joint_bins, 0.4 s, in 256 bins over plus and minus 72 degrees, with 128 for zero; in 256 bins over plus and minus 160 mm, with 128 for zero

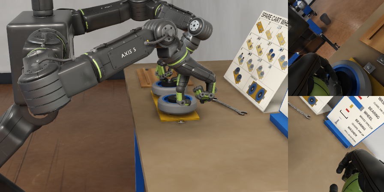R joints 85 87 -67 117 88 -70 16, 425 -364 120, 0 0 -100, 96 27 0, 13, tips 18 27 107, 17 67 107, 7 43 74, -10 40 66, -22 39 59. L joints 102 17 -108 76 131 -106 -135, 423 100 45, 0 0 -100, 98 -21 0, 2, tips 19 -33 107, 19 -58 108, 7 -43 67, -10 -40 59, -21 -39 53. Torso joints 331. Base. Camera 200 -1458 508, 8 95 -31, 100 -9 -2

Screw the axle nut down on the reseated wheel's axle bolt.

128 128 128 128 128 128 128 36 128 128 128 128 128 128 128 128 128 128 128 128 128 128 128 128 128 128 128 128 128 128 6 129 134 130 127 122 130 128 128 128 128 128 128 127 127 128 128 128 128 128
